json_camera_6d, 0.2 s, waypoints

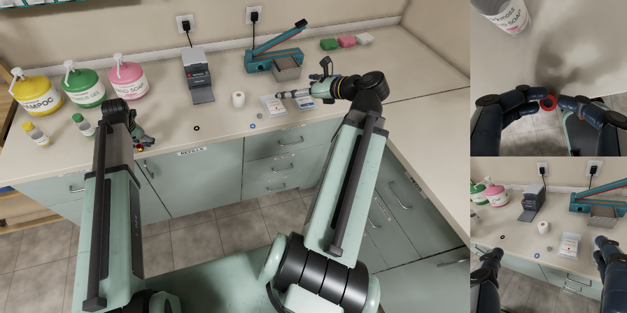R 201 -223 755, -50 -25 83, 82 -44 37, 126, tips 0 -75 146, 12 74 147, -12 74 147. L -370 -45 907, -9 37 92, 99 8 7, 16, tips 0 19 129, 12 -8 129, -12 -19 131. Camera 746, 0 -56 -83
{"right": {"position": [0.201, -0.223, 0.755], "rotation": [-0.273, -0.861, -0.429, 0.819, -0.442, 0.366], "gripper": 0.126, "thumb": [0.000, -0.075, 0.146], "index": [0.012, 0.074, 0.147], "middle": [-0.012, 0.074, 0.147]}, "left": {"position": [-0.370, -0.045, 0.907], "rotation": [0.046, -0.925, 0.377, 0.995, 0.077, 0.068], "gripper": 0.016, "thumb": [0.000, 0.019, 0.129], "index": [0.012, -0.008, 0.129], "middle": [-0.012, -0.019, 0.131]}}

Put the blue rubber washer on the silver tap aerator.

{"right": {"position": [0.201, -0.223, 0.755], "rotation": [-0.273, -0.861, -0.429, 0.819, -0.442, 0.365], "gripper": 0.126, "thumb": [0.000, -0.075, 0.146], "index": [0.012, 0.074, 0.147], "middle": [-0.012, 0.074, 0.147]}, "left": {"position": [-0.370, -0.045, 0.907], "rotation": [0.046, -0.925, 0.376, 0.995, 0.077, 0.068], "gripper": 0.027, "thumb": [0.000, 0.023, 0.129], "index": [0.012, -0.020, 0.130], "middle": [-0.012, -0.021, 0.131]}}
